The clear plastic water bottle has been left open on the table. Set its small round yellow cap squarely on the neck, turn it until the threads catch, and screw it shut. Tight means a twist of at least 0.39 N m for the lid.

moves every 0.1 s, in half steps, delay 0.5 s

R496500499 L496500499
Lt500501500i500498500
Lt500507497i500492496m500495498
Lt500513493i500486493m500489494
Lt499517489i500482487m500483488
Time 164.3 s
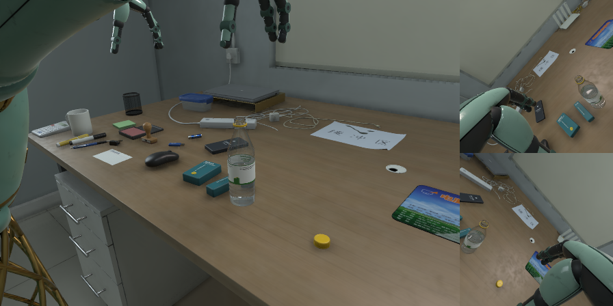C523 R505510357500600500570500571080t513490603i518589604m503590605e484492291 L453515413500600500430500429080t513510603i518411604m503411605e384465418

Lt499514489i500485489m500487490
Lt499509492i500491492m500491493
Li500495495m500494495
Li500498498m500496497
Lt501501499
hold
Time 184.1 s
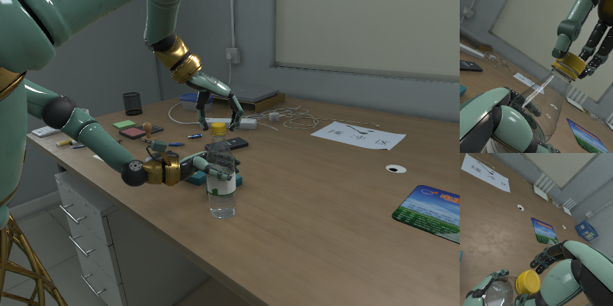C523 R490555405500600500600500508041t513512605i520566606m506566605e476486356 L496580403593517468467501405044t512496606i516434605m501445608e406547413

R498500501500496500500
R498500499
hold
Rt500505500i500495500m500495500
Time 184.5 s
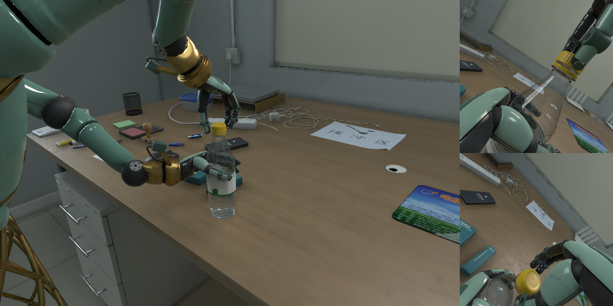C523 R490555405500600500578500562041t513512605i520566606m506566605e484484342 L496580403593517468467501405044t512496606i516434605m501445608e406547413

hold
Rt500505500i500494500
Rt500505500i500494500m500496500
Rt500504500i500494500m500496501
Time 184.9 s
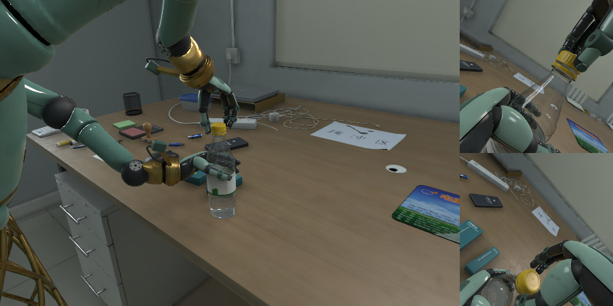C523 R490555405500600500572500569041t513512605i520566606m506566605e485484340 L496580403593517468467501405044t512496606i516434605m501445608e406547413

Rt500504500i500499500m500496501
Rt500499500m500495500
Rt501508498i500494498m500496498
Rt502523493i499485496m499489496
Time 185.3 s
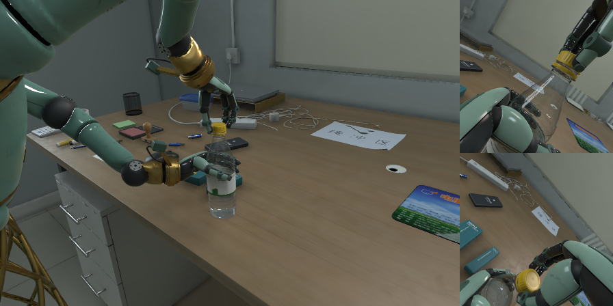C523 R490555405500600500572500569031t513517605i520561606m506561605e485484340 L496580403593517468467501405044t512496606i516434605m501445608e406547413

Rt503532487i498482494m499486493
R498500499500508500500t503530488m499486494
R498500501500520500500t503530488i497483495
R498500501500534500500m499486494
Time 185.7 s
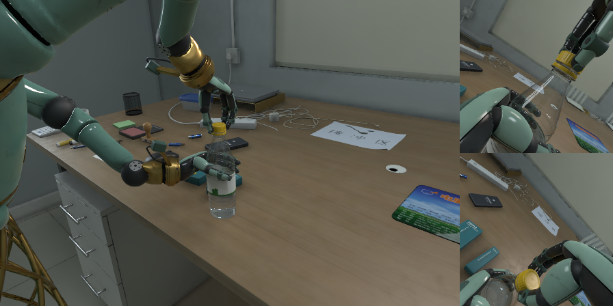C523 R490555405500600500572500569027t513518605i520559606m506558606e485484340 L496580403593517468467501405044t512496606i516434605m501445608e406547413

R500500500500546500500e486506533
R499500498500550500500
R498500499498544501500
R498500499498538501500
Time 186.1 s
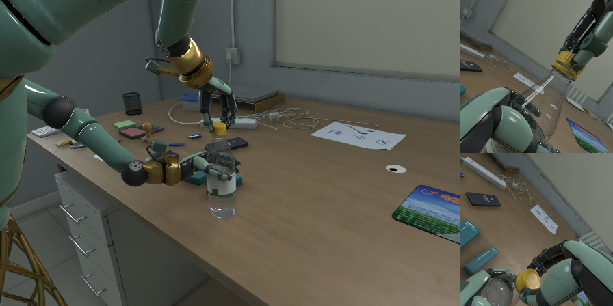C523 R490555405500600500575500566023t512521604i521557605m505557605e485484341 L496580403593517468467501405044t512496606i516434605m501445608e406547413

R498500499500536500500
R499500498500536500500
R499500498500534500500
R499500498500534500500e489516522
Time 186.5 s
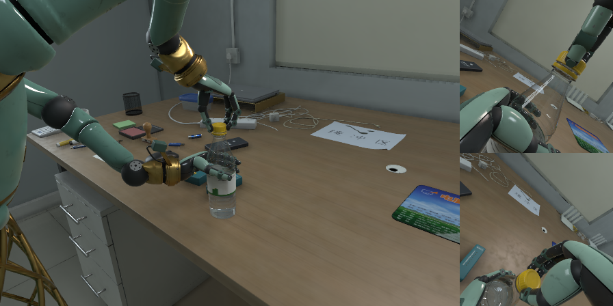C523 R490555405500600501591500541023t511521604i520557606m504557605e481484347 L496580403593517468467501405044t512496606i516434605m501445607e406547412

R498500499500534500500t508533486i497481493m500483493
R498500499500534500500t510536483i497479492m500481492 Lt497471498i501508500m503520491
R498502501500536500500t511539479i496477490m500479490
R500500500500536500500i496478491
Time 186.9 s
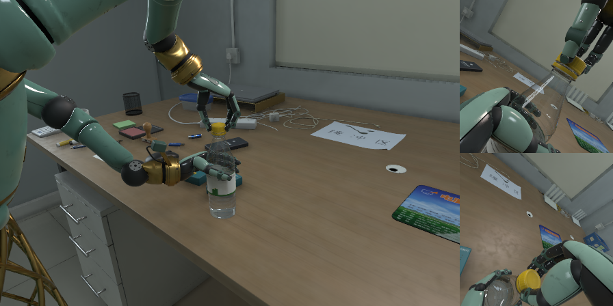C523 R490555405500600500600500509023t510521604i520557606m504557605e478485353 L496580403593517468467501405044t512497606i516434605m501445607e406547412

R499500498500534500500t514540479 Lt497472498i500509500m499519492
R499500498500530500500t516540479 Lt497472498m498517494
R500500500500522500500
R498500501501514502500 Lm499520491
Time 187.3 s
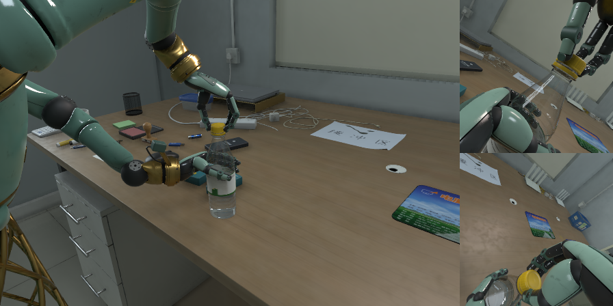C523 R490555405500600500599500483022t507522604i521555605m505558605e475488358 L496580403593517468467501406043t513495606i517434606m504445607e405547413

R498500499501512502500t518539479i494478491
R499500498500512500500
R500500500500512500500t520539478i492479490m498478489
R500500500500518500500i489480490 Lt497472498m500519492
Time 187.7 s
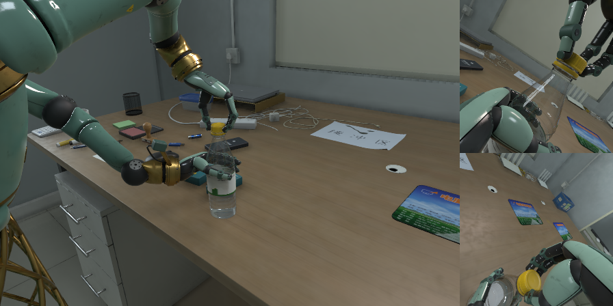C523 R490555405500600500592500460020t505523603i523554605m506557605e471491362 L496580403593518467467500406042t514494606i518433606m505445608e405547413

R500500500500528500500
R500500500500534500500t522540477i496477490m502480490
R499500498500536500500
R499500496500530500500i498479491
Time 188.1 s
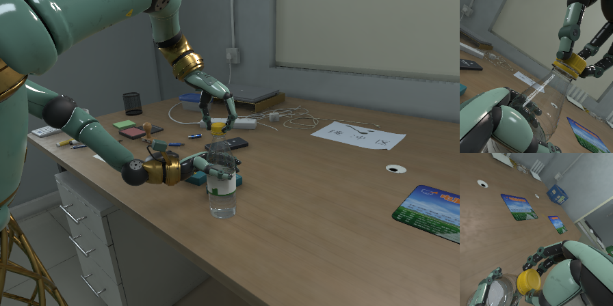C523 R490556405500600500588500452018t504524603i527551604m506557605e470492364 L496580403593518467467500406042t514494606i518433606m504445607e405547413

hold
Lt498472498m499518493
hold
hold
